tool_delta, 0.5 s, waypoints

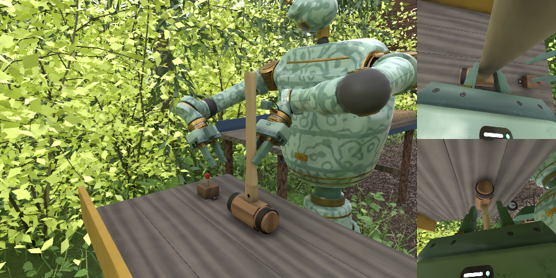R 19 275 895, 44 81 -39, 66 0 75, 44. L 116 235 782, -62 72 -30, -43 0 90, 33. Base. Camera 1234, -1 22 98, 100 4 0

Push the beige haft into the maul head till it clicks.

R585542460495548488500 L458500543500500500490 B500500500
